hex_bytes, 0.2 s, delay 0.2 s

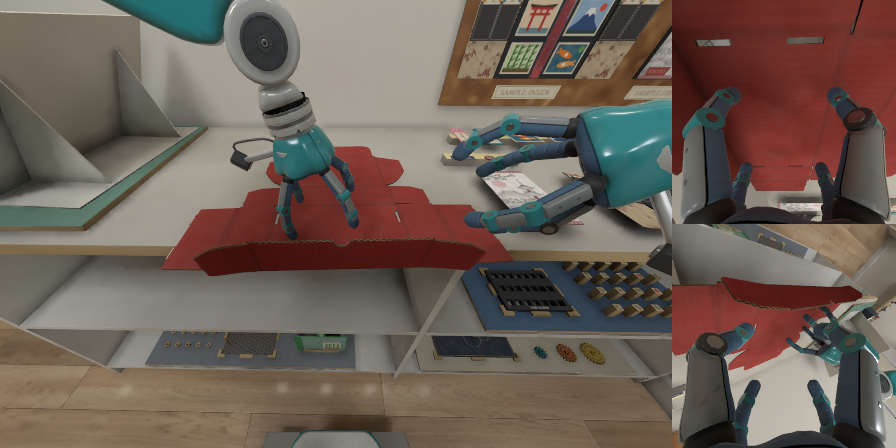R 164 139 209, -66 63 41, -57 -77 29, 86, tips 0 -50 124, 49 0 123, 0 50 123, -50 0 123. L -21 223 289, 25 97 0, -69 18 70, 118, tips 0 66 124, 65 0 123, 0 -65 123, -65 0 124. Base. Head 0 42. Camera 1065, 0 67 74, 100 0 0

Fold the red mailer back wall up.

6E98058367F383B9574FA8008008008008008008008008008008008008217EB8037638977E80008008357F28358007F28007C67F27CB8007F2800800800800800
